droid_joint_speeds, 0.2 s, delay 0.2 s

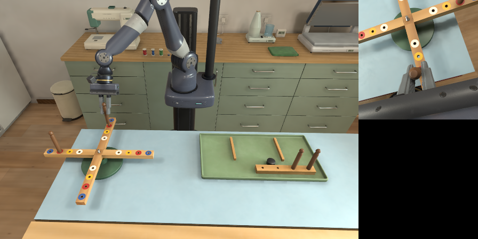R joints 49 30 90 32 43 -70, 453 -330 155, 50 -2 -87, 0 -100 2, 15. Torso joints 511. Base. Camera 1226 27 766, -77 -4 -64, -4 100 -1

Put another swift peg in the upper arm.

[0.00, 0.05, 0.02, 0.04, -0.05, -0.05, 1.00, 0.000, 0.000, 0.000, 0.00]
